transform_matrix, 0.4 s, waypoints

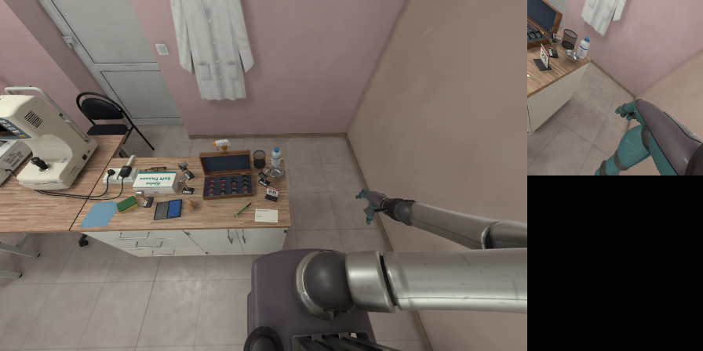R 349 -300 258, 0 0 -100, 100 0 0, 96, tips 15 -12 123, 21 106 124, 4 106 125, -13 107 122, -28 104 102. Base. Head -3 54. Camera 13 143 1006, 58 -3 -81, -5 -100 0
matrix: 0.000 1.000 -0.001 0.349 1.000 0.000 0.004 -0.300 0.004 -0.001 -1.000 0.258; gripper: 0.096; thumb: 0.015 -0.012 0.123; index: 0.021 0.106 0.124; middle: 0.004 0.106 0.125; ring: -0.013 0.107 0.122; little: -0.028 0.104 0.102
base: 0.000 0.000 0.000
head: -0.052 0.950

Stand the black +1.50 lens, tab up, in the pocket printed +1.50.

matrix: 0.000 1.000 0.000 0.349 1.000 0.000 0.001 -0.298 0.001 0.000 -1.000 0.259
base: 0.000 0.072 0.000
